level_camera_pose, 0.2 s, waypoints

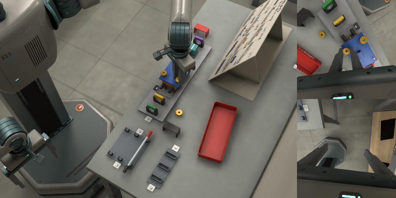R -418 1174 456, 0 100 0, -69 0 -72, 128. L 52 1241 834, 0 100 0, -54 0 84, 23. Base. Camera 2198, -4 86 52, 100 5 0
R395793364500600500431500428128 L513810458500600500446500584023 B500500500

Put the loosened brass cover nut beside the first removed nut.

L513810458500600500407500536013
